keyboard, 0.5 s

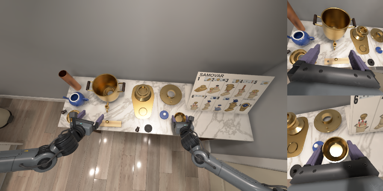R 227 836 171, 0 70 71, 100 0 -1, 75. L -272 707 159, 16 68 71, 98 0 -22, 94. Base. Head 5 69. Camera 916, 0 93 36, 100 0 0

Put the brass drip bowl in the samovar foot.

R> a86 r7 w25 q11 x9
